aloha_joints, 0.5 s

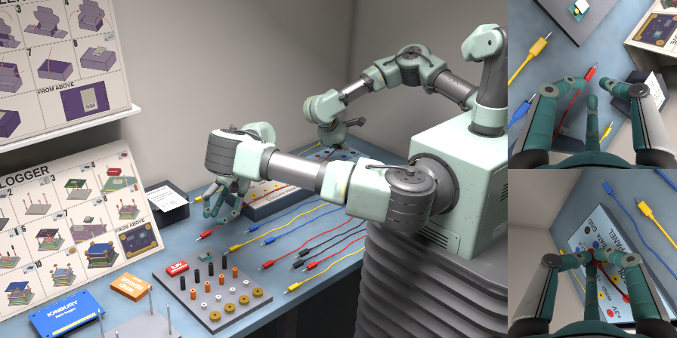R joints 101 14 -120 85 119 -120 4, 581 -217 103, 19 -64 -74, -21 71 -67, 7, tips 0 -10 143, 11 4 144, -11 4 143. L joints 94 29 -112 90 110 -115 -3, 568 283 62, 13 51 -85, 20 82 53, 26, tips 0 21 147, 18 -10 147, -18 -10 147. Torso joints 368. Base. Camera -471 1012 910, 67 -56 -49, -64 -77 0
[1.645, 0.514, -1.948, 1.576, 1.915, -2.012, -0.046, 0.18, 0.000, 0.021, 0.147, 0.018, -0.010, 0.147, -0.018, -0.010, 0.147, 1.763, 0.250, -2.098, 1.487, 2.069, -2.098, 0.071, 0.05, 0.000, -0.010, 0.143, 0.011, 0.004, 0.144, -0.011, 0.004, 0.143, 0.368, 0.000, 0.000, 0.000]

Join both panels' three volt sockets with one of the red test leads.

[1.589, 0.546, -1.931, 1.538, 1.833, -1.968, -0.113, 0.18, 0.000, 0.021, 0.147, 0.018, -0.010, 0.147, -0.018, -0.010, 0.147, 1.763, 0.249, -2.098, 1.485, 2.069, -2.099, 0.070, 0.00, 0.000, -0.009, 0.144, -0.004, 0.004, 0.136, 0.003, 0.001, 0.136, 0.368, 0.000, 0.000, 0.000]
